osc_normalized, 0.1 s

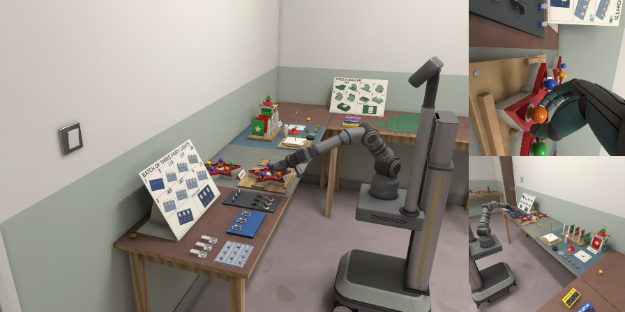R 557 234 848, 19 -62 -76, 97 24 5, 33, tips 12 16 105, 20 62 105, 5 62 105. Base. Camera 114 1960 1640, 34 -87 -37, -93 -36 -1

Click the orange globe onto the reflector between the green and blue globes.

[0.001, 0.001, 0.003, 0.011, 0.005, 0.000, 0.16, 0.000, 0.000, 0.000, 0.000, 0.000, 0.000, 0.000, 0.000, 0.000, 0.000, 0.000, 0.000]
